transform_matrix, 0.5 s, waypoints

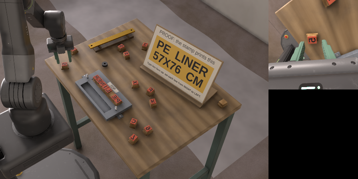R 320 219 55, 0 0 -100, 91 -41 0, 44. Base. Camera -72 -870 1114, 39 53 -75, 81 -59 0
matrix: 0.414 0.910 -0.003 0.320 0.910 -0.414 -0.001 0.219 -0.002 -0.002 -1.000 0.055; gripper: 0.044
base: 0.000 0.000 0.000

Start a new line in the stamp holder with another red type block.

matrix: 0.443 0.896 -0.005 0.318 0.896 -0.443 0.000 0.223 -0.002 -0.005 -1.000 0.025
